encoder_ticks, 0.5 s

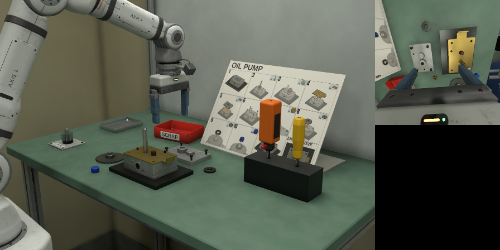R joints 0 22 93 0 65 85, 596 4 152, 0 1 -100, -100 -8 0, 104. Torso joints 448. Camera -182 -963 491, 63 72 -29, 75 -66 -2
2045,2294,3107,2052,2788,3018,104,448

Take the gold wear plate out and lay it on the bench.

2068,2204,3320,2052,2669,2996,104,448
